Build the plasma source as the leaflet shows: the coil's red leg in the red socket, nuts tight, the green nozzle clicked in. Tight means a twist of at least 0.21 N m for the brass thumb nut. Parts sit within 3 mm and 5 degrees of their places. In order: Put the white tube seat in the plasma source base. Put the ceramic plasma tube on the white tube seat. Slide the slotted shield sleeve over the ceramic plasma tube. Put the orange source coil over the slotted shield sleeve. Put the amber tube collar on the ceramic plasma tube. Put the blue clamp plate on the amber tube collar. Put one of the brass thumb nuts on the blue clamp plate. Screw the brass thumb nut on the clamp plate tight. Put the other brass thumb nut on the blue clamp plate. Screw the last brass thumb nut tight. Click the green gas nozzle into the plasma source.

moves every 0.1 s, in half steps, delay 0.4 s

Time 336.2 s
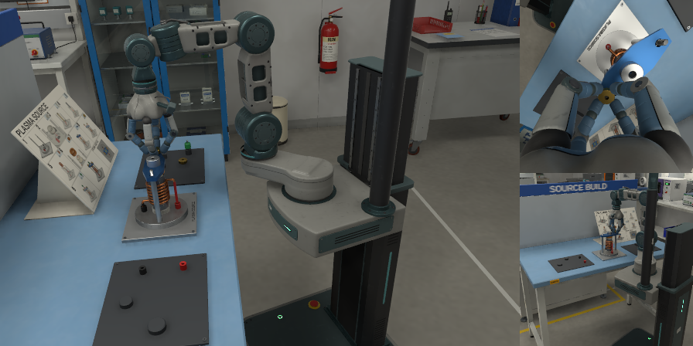C529 R423628512500600500400500500024t500479657i522500657m500522657r478500657e491559537

R498502500500608500500
R498500500500608500500
R498500500500606500500
R500502500500606502500e506500488
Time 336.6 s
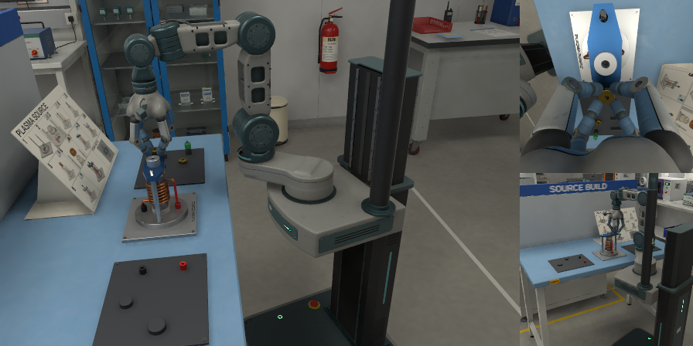C529 R423628512500600500429500570024t500479657i522500657m500522657r478500657e491559535

R498502500500606502500
R498500500500606500500
R498502500500608500500
R498502500500600500500t500505498i491500496m500491496r509500496e504502484
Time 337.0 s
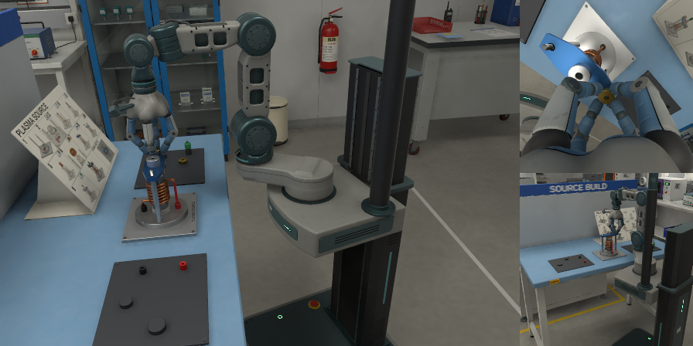C529 R423628512500600500498500600024t500479657i521500657m500522657r478500657e492559531

R498500500500564500500t500502499i497500499m500497499r503500499
R498498500t500499500i501500500m500501500r499500500
R498498500502504500500t500497500i503500500m500503500r497500500
Rt500495500i505500500m500505500r495500500
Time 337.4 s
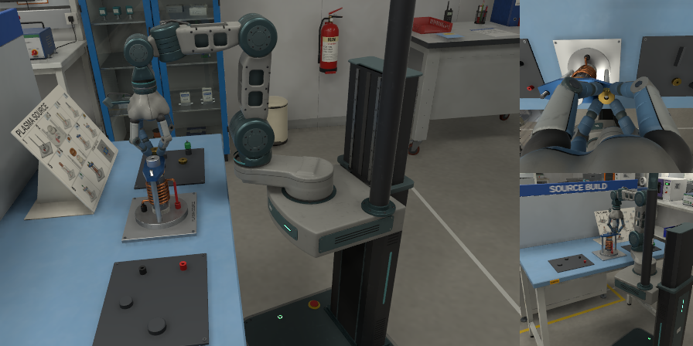C529 R423628512500600500569500572024t500479657i521500657m500522657r478500657e493559528

R500500498
Rt500497500m500502500
Rt500498500i502500500
R500498500500476500500
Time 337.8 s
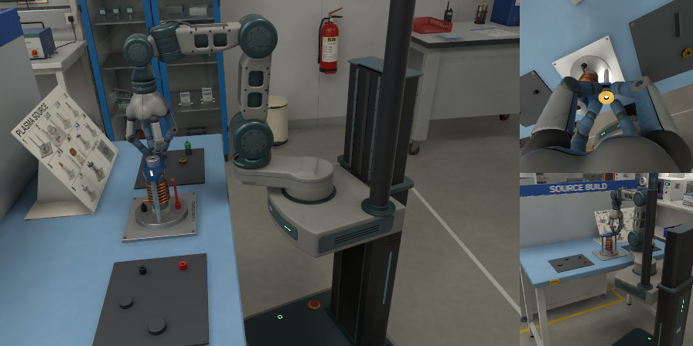C529 R423628512500600500587500550028t500477657i523500657m500524657r476500658e493559526

R502492500500434500500m500501500
R502488502500404500500i501500500
R502488502500394500500
R502490500500392498500
